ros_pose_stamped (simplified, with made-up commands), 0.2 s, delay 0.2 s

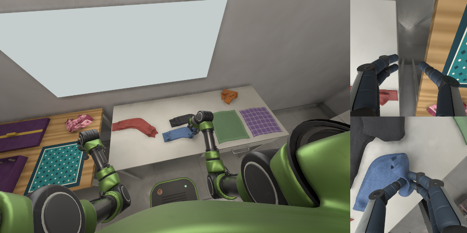R 466 -226 880, -11 -10 -99, -71 -69 15, 1, tips 0 -12 146, 12 6 147, -12 6 148. L 439 455 883, 0 0 -100, 3 100 0, 42, tips 0 30 145, 12 -29 147, -12 -29 147. Base. Head -11 57. Camera 102 -13 1701, 53 -10 -84, -19 -98 0
right_pose: {position: {x: 0.4657, y: -0.2257, z: 0.8798}, orientation: {x: 0.919, y: -0.387, z: -0.030, w: 0.068}}
right_gripper: {position: 0.0013}
right_thumb: {thumb_x: 0.0000, thumb_y: -0.0123, thumb_z: 0.1459}
right_index: {index_x: 0.0115, index_y: 0.0060, index_z: 0.1469}
right_middle: {middle_x: -0.0115, middle_y: 0.0062, middle_z: 0.1477}
left_pose: {position: {x: 0.4393, y: 0.4548, z: 0.8826}, orientation: {x: 0.017, y: 1.000, z: 0.001, w: 0.001}}
left_gripper: {position: 0.0422}
left_thumb: {thumb_x: 0.0000, thumb_y: 0.0303, thumb_z: 0.1453}
left_index: {index_x: 0.0115, index_y: -0.0293, index_z: 0.1465}
left_middle: {middle_x: -0.0115, middle_y: -0.0288, middle_z: 0.1466}
base: {forward: 0.0000, left: 0.0000, turn_left: 0.000}
head: {pan: -0.188, tilt: 0.996}

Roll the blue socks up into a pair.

right_pose: {position: {x: 0.4690, y: -0.2231, z: 0.8728}, orientation: {x: 0.921, y: -0.375, z: -0.038, w: 0.096}}
right_gripper: {position: 0.0000}
right_thumb: {thumb_x: 0.0000, thumb_y: 0.0153, thumb_z: 0.1311}
right_index: {index_x: 0.0115, index_y: -0.0151, index_z: 0.1357}
right_middle: {middle_x: -0.0115, middle_y: -0.0175, middle_z: 0.1350}
left_pose: {position: {x: 0.4395, y: 0.4550, z: 0.8825}, orientation: {x: 0.017, y: 1.000, z: 0.002, w: 0.001}}
left_gripper: {position: 0.0423}
left_thumb: {thumb_x: 0.0000, thumb_y: 0.0303, thumb_z: 0.1452}
left_index: {index_x: 0.0115, index_y: -0.0295, index_z: 0.1466}
left_middle: {middle_x: -0.0115, middle_y: -0.0286, middle_z: 0.1466}
base: {forward: 0.0001, left: 0.0000, turn_left: 0.000}
